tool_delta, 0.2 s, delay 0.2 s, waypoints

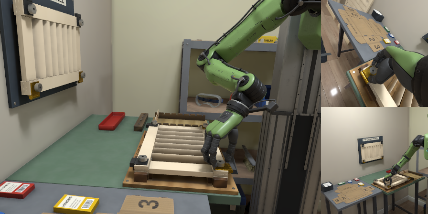R 180 297 635, 1 100 0, -88 1 -47, 38, tips 15 21 124, 24 74 125, 6 73 125, -10 40 66. Base. Camera 364, 1 23 97, 100 -4 0

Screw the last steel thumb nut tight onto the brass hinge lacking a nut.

R500501502500500496494t500504500i500498500m500498500r500500500 B500500500
